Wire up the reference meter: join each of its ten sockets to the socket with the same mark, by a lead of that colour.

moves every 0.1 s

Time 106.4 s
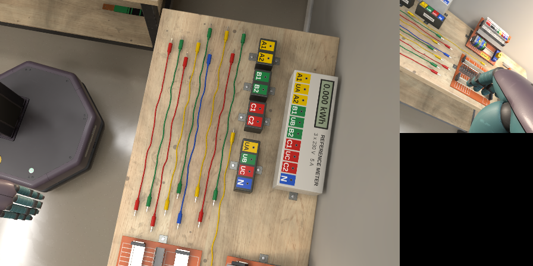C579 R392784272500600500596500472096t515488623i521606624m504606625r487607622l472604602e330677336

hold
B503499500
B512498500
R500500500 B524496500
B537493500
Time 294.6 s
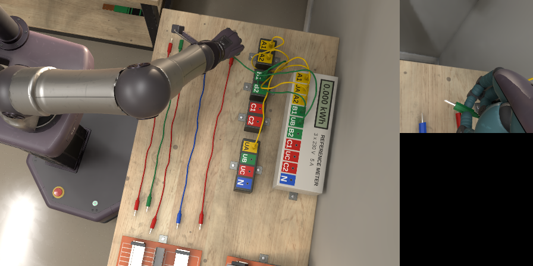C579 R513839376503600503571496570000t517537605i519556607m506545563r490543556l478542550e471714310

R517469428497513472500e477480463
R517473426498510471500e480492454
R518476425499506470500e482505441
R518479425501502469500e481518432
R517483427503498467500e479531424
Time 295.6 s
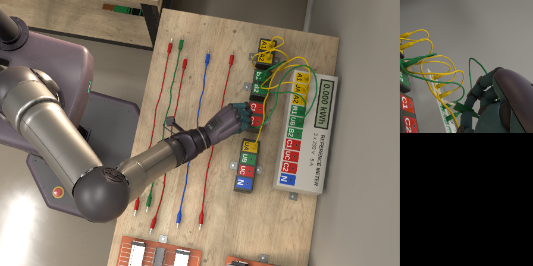C579 R529821319581558506539438568000t517537605i519556607m506545563r490543556l478542550e453728265

R507501461482477466500
R506502467477476469500
R505503471473475472500
R505503475471475474500
R505505477470475478500
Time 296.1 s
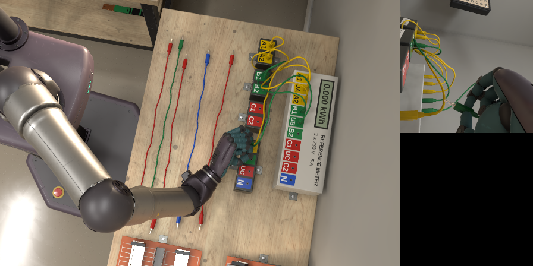C579 R533820306594524525487459590000t517537605i519556607m506545563r490543556l478542550e454736262

R505506480471476481500
R504508484476481486500
R502508489482486490500
R501506494490492494500
hold
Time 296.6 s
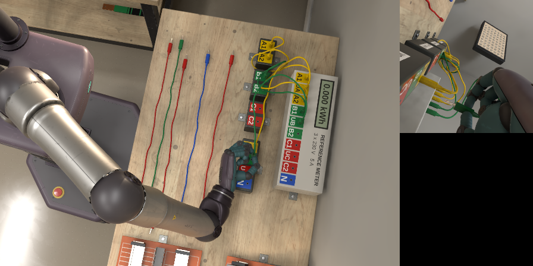C579 R534823300589516542458494591000t517537605i519556607m506545563r490543555l478542550e458736266

hold
Rt505523484i506476481
hold
hold
hold
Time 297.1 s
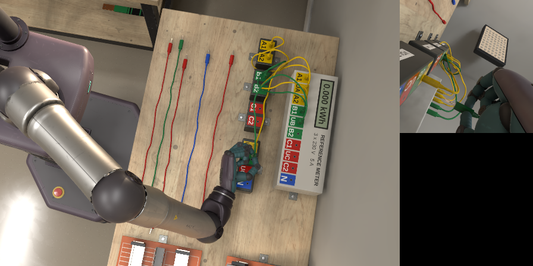C579 R534823300589516543457495590000t518537605i519556607m506545563r490543556l478542550e459737266

hold
R499500501
hold
hold
R499503502499500500500
R499508502
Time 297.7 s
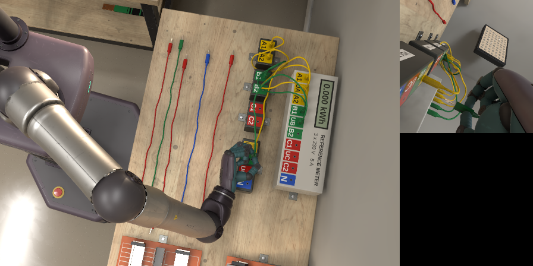C579 R534824300589516543457495590000t518537605i519556607m506545563r490543556l478542550e459737266

R499517502
R500524501499500500500
R500524501
R500521501499500499500
R499515501
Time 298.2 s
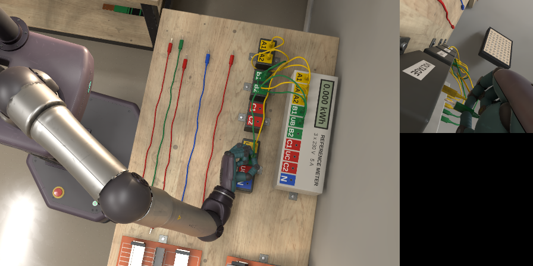C579 R534832301589517543457496590000t518537605i519556607m506545563r490543556l478542550e461743266

R499511500499500500500
hold
R499503500
hold
hold
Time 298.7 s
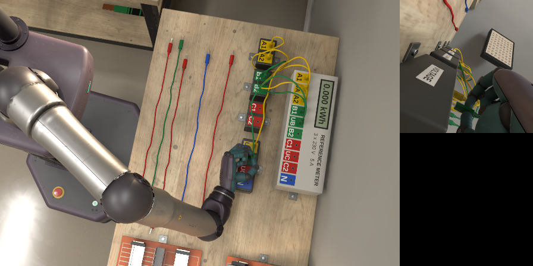C579 R534834301589517543457497590000t517537605i519556607m506545563r490543556l478542550e462745266

hold
R499503500
R499505500
hold
hold
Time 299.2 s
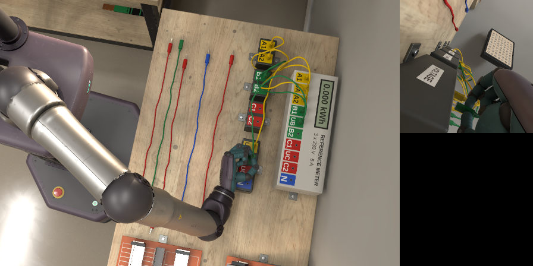C579 R534834301589517543457497590000t517537605i519556607m506545563r490543556l478542550e462746266

hold
R499498500e497499497
R499493500
R499492499
R499492500
hold
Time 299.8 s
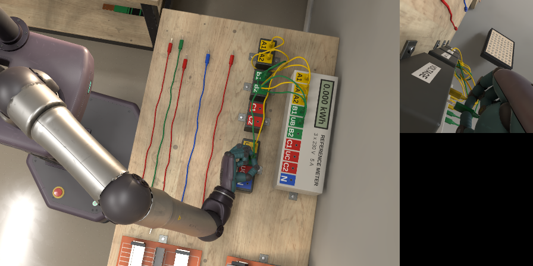C579 R534833301589517543457497590000t518537605i519556607m506545563r490543556l478542550e461744266

hold
hold
hold
R499502499500500499500
R499504499501500499500
R499507498
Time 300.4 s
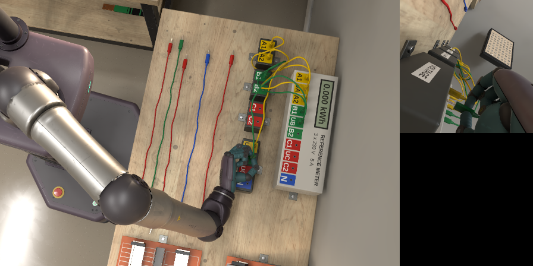C579 R534833300589516543457497590000t518537605i519556607m506545563r490543556l478542550e461744265

R499507499
R500505500
hold
hold
hold
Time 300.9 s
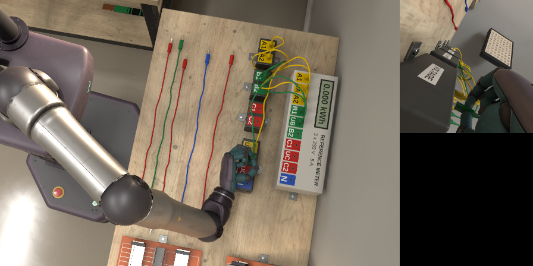C579 R534834300589516543457497590000t518537605i519556607m506545563r490543556l478542550e461746265

R499498500
R499493500
hold
hold
hold
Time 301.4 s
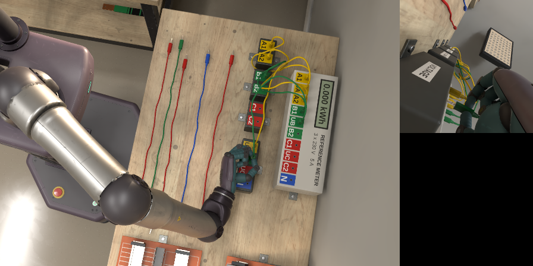C579 R534833300589516543457497590000t518537605i519556607m506545563r490543556l478542550e461745265

hold
Rt504523485i506476480
hold
R498499500
R497501500499500500500
R497503500
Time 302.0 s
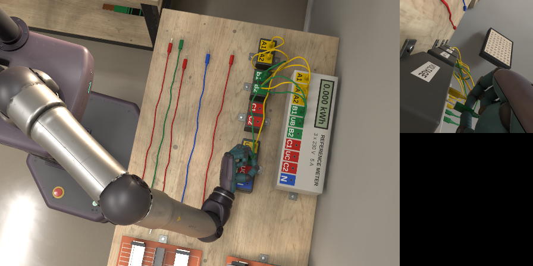C579 R534833300589516543457497590000t518537605i519556607m506545563r490543556l478542550e460744265

R498506500
R499506501
R499504500
hold
hold
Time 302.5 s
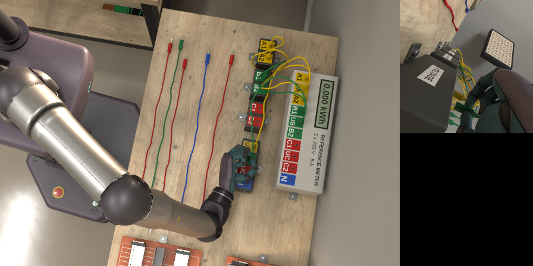C579 R534834300589516543457497590000t518537605i519556607m506545563r490543556l478542550e461746265

hold
R499495501
R499490501
R499490501
hold
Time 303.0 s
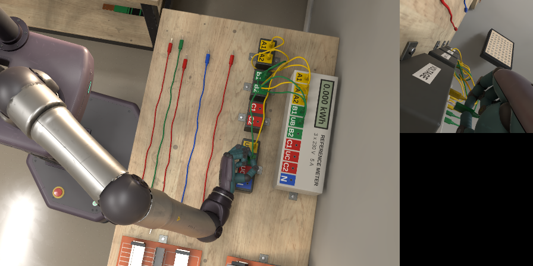C579 R534833300589516543457498590000t518537605i519556607m506545563r490543556l478542550e460744265

hold
hold
hold
R501501501501500500500
R503503502502500501500
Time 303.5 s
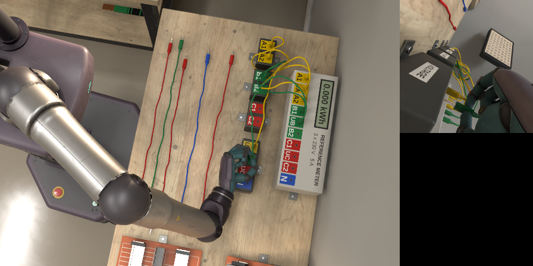C579 R534832300589516543457497590000t518537605i519556607m506545563r490543556l478542550e460744265

R503506503
R502507502
R500505501
hold
R499502500
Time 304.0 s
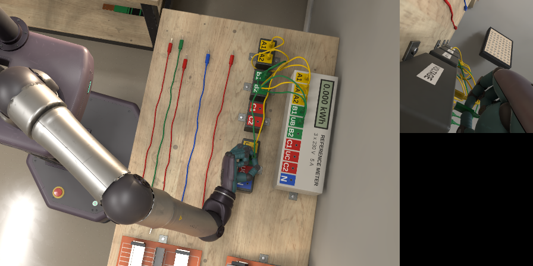C579 R535834301589516543457495590000t517537605i519556607m506545563r490543556l478542550e461746266

hold
hold
hold
R498491500
R498480500
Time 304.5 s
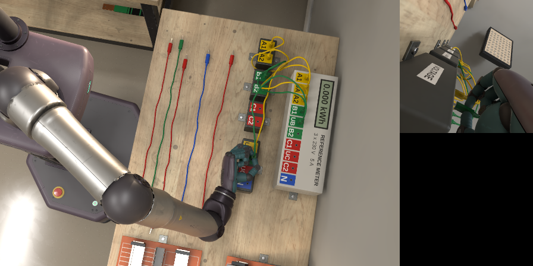C579 R535834301589517543457495590000t518537605i519556607m506545563r490543555l478542550e461746266

R499469500
R499466500
R499474501
hold
hold
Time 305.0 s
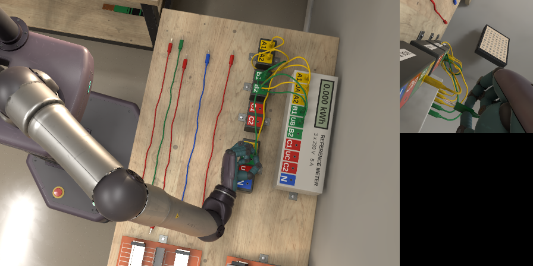C579 R535824301589517543457495590000t518537605i519556607m506545563r490543556l478542550e459737267

hold
hold
hold
hold
hold
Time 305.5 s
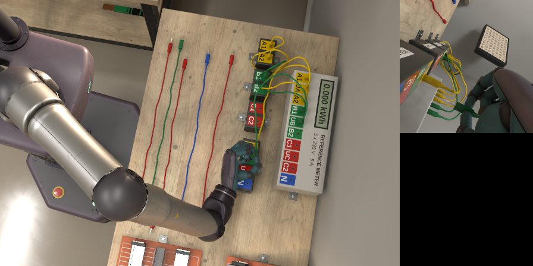C579 R535823301589517543457495590000t518537605i519556607m506545563r490543556l478542550e459737267

R499504499
R498509498499500500500t505523486i506476479
R498517498
R498523497e503521495
R498524498499500500500e503522495
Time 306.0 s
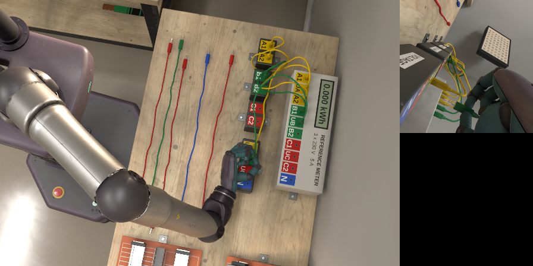C579 R535828300589517543457496590000t518537605i519556607m506545563r490543556l478542550e460740266

R498521498
R498515500
R499511500
R499506501
R499503500
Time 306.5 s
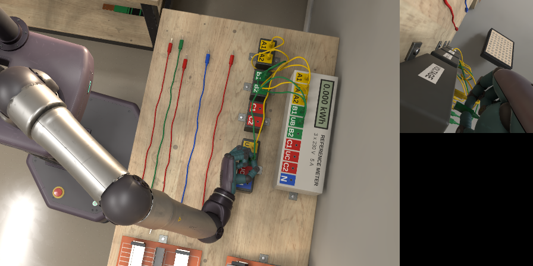C579 R534834300589517543457497590000t518537605i519556607m506545563r490543556l478542550e461746265

hold
hold
hold
R499502501
R499504501
R499507501
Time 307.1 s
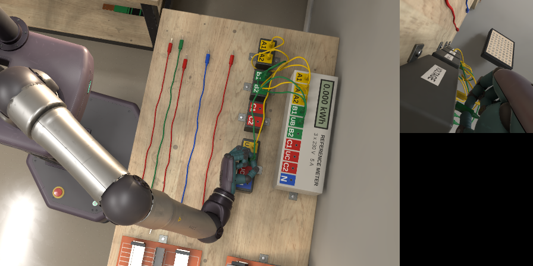C579 R534835300589517543457497590000t518537605i519556607m506545563r490543556l478542550e461746265

R499510501
R499512501
R499513501
R499513500
R498515500
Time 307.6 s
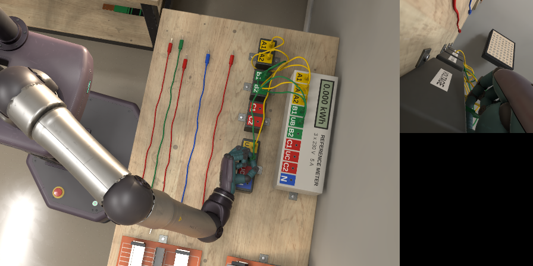C579 R534838300589517543457497590000t516537605i519556607m506545563r490543556l478542550e462749265

Rt505524484i506476482
R499509499
R499503499499500500500
R500497499
R500496499
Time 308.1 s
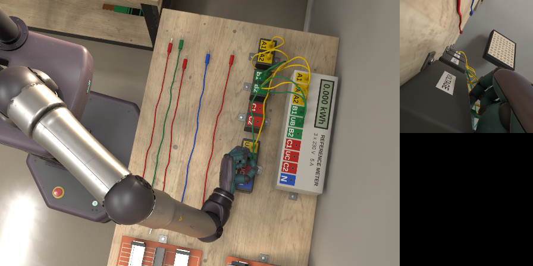C579 R534839300589518543457497590000t515537605i519556607m506545563r490543556l478542550e462750265

hold
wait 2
Rt503513493i503486492
R499498499t499500500i500499500
Rt500498500i500502500
R497497498t500496500i500503500
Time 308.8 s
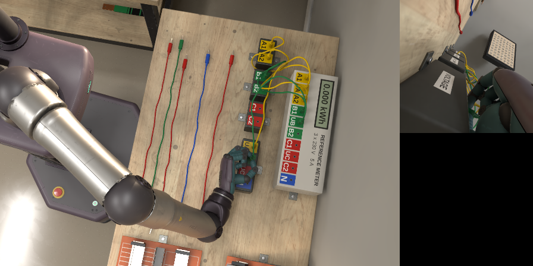C579 R534839300589517543457497590001t515536605i518558608m506545563r490543556l478542550e462749265

R490493495500499501500t500493500i499507499m500499503r500499502l500499501
R479488490498498504500t501493501i499507499m500499507r500496504l500498505
R463485483495494510500t501497501m500498507r500499505l500499504
R450483478491491517500t502500501i500501500m500500506r500499503l501498504
R442485475487487524500m500500505r500501505l501499504
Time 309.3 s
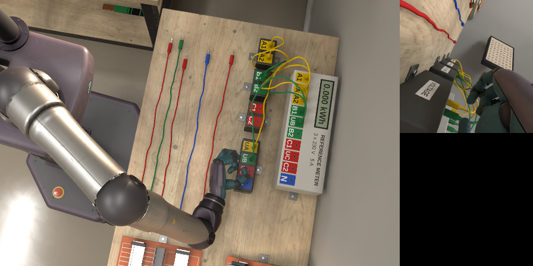C579 R524835296585527546453497588010t516529606i517566607m506543570r490541560l478540555e459740265

R441489476484485528500l501499504e497452521
R444493478481484529500l500501503
R446497479480483529500r500500502l500500502
R449499480478483528500l500500501
R451501481477483527500m500500501r500499501
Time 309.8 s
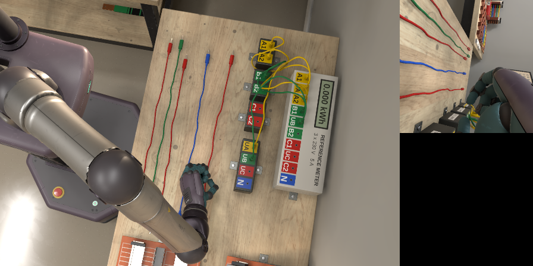C579 R500834287555567550436495577010t517530606i518565607m506543574r490541565l478539559e460723275

R453503482476483526500r500499501
R453505483475483525500
R454507484474482524500e524495552
R455509485473482523500e531504565
R456511486472482522500e536516578
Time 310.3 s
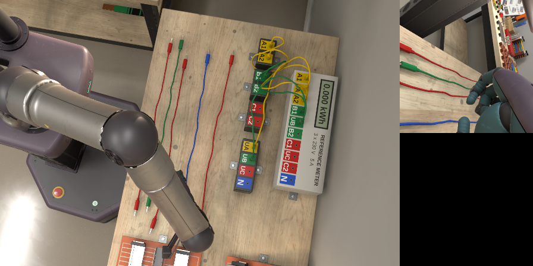C579 R480837279517594530422494562009t517530606i518565607m506543574r490540566l478539559e468718293

R456514486472482521500e536528585
R458517486471483519500e532538586
R461520487472484517500e527547582
R469522489477487512500e520549568
R478522492484490508500
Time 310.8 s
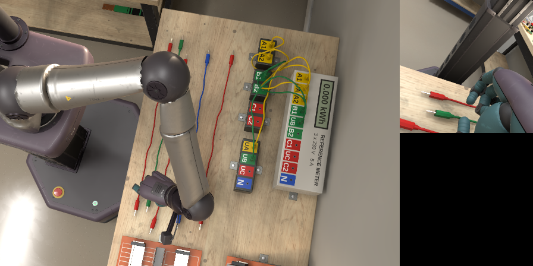C579 R462845273488599494411492546009t517530606i518565607m506543574r490540566l478539559e481732325

R487516495491494505500
R494509497
R498503498498499501500
R499501499
hold
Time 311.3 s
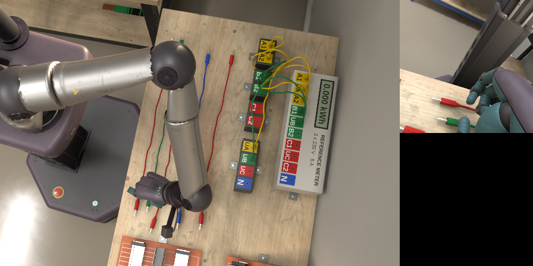C579 R459849272484598485409491542009t517530606i518565607m506543574r490540566l478539559e483739331

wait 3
R499500499
hold
hold
R499504500
R499510500
R500519501500501500500
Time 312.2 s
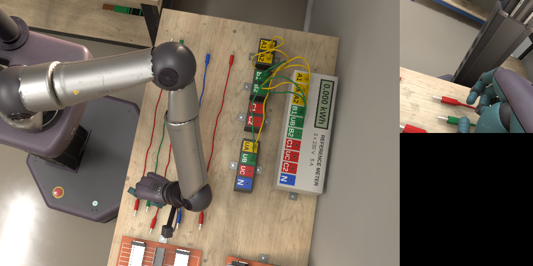C579 R459851272484598485409491542009t517530606i518565607m506543574r490540566l478539559e483740331

R500525501
R500526501
R500521501
R499513500
hold
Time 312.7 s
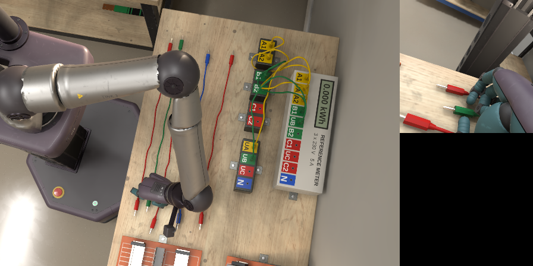C579 R459859272483598485410491542009t517530606i518565607m506543574r490540566l478539559e485747329

hold
Rt500505500i500495500
hold
Rt500504500
Rt500502500i501495500
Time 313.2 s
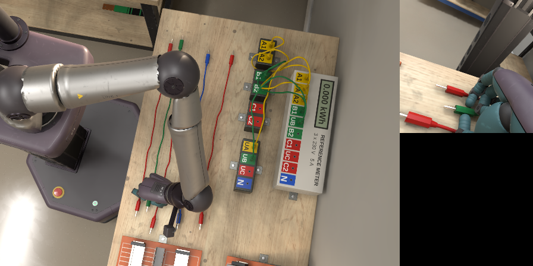C579 R460859272484598485410491542003t518534607i518561608m506543574r490540566l478539559e485747329

Ri501495500
Rt500502500i501495500
Rt500499500i500499500
Rt501510494i502490494m500500498r500500499l501500499
Rt502520487i504481487m500500497r500500497l501500497
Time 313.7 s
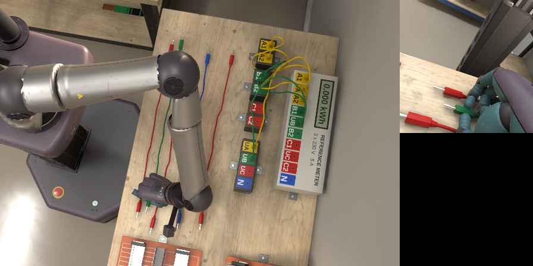C579 R459859272484598485410491542000t518535606i519556608m506543573r490540565l479539559e485747329

Rt504527481i506476480m500500497
R499498500i505476481m500500497r500500497
R499490500m500500497r500500497l501501497
R499481500t503526482m500500497
R499473499i506475480m500500497r500500497
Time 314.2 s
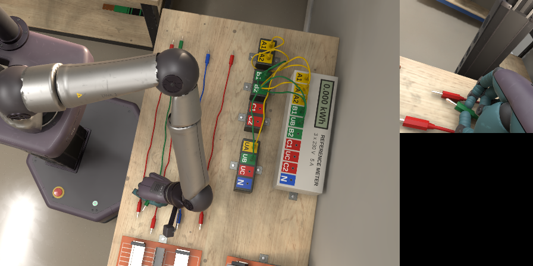C579 R460856272484598485410491542000t519537606i519556608m506543569r490540561l479540555e484746330

R499472499m500500497r500500497l500500498
R499479499
R499488500t502525480m500500497r500501497l500500498
hold
hold
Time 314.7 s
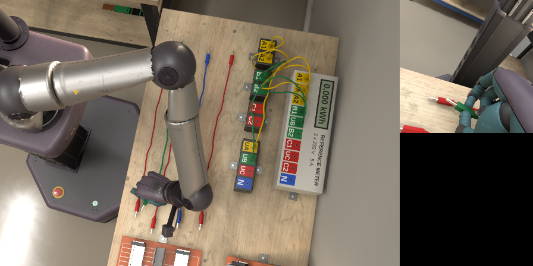C579 R459849272484598485410491542000t519537606i519557608m506543564r491541557l479540552e483740332

Rt503525481m500501498r499501499l500501499
hold
hold
R501489500500501499500m500501499r500502499l500501500
R505477502502502498500
R516461506506504496500
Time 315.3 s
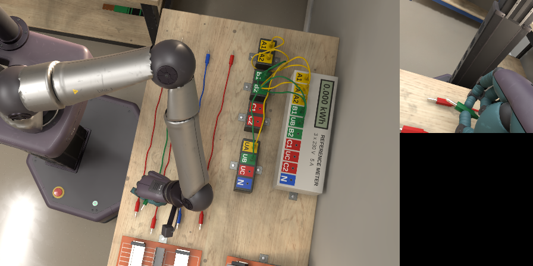C579 R460847272484598486410492543000t519537606i519557608m506545562r490543556l478541551e482738332

R528452512511506494500
R542450517516508490500
R552452522520510487500
R559458524523512485500
R563462527525512483500
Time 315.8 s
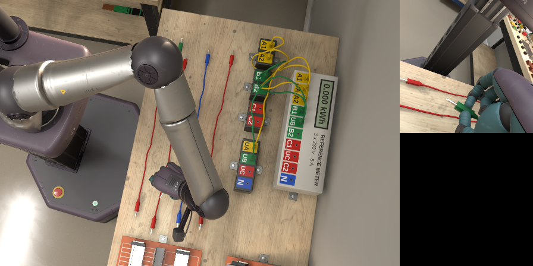C579 R478828280498600508414494552000t519537606i519557608m506545562r490543556l478542551e476722326

R566468527525513481500
R568472529525513479500
R569476530525513478500
R570479530525513477500
R571482531524513476500
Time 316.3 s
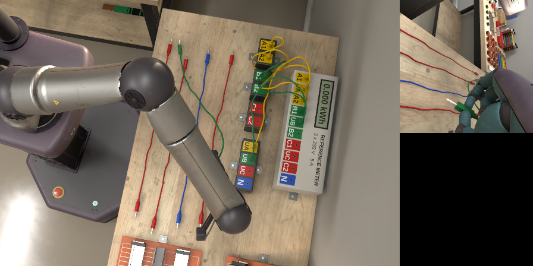C579 R507816293529588538424498565000t519537606i519557608m506545562r490543556l478542551e473718314

R571485531523513475500
R571488532522513474500
R572491532522512474500
R572495532521512473500
R572500531520512472500
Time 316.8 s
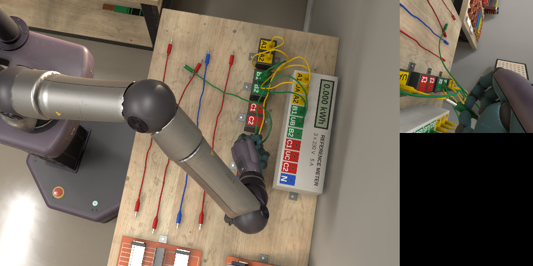C579 R538810306563557552435502576000t519537606i519557608m506545562r490543556l478542551e475723305

R569506530518512472500
R563512528516511474500
R548518522512509480500
R532521514508506486500
R516516507
